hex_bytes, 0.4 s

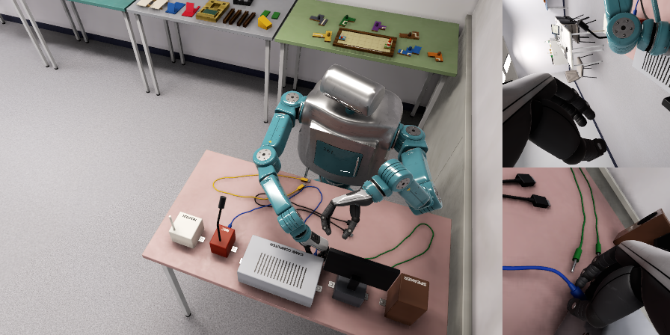R 218 1238 596, -3 99 -12, 97 0 -22, 16, tips 19 33 123, 23 65 125, 3 63 124. L 233 913 511, -26 65 -72, 94 0 -35, 30, tips 15 -24 124, 21 -69 126, 4 -69 125. Base. Camera 1286, -1 77 63, 100 1 0

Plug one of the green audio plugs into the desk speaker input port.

8327FE7707E278CA5FC5F7E37D48107ED80680F80C81C814800800800800800800AFF800800800800800800800800800800800800
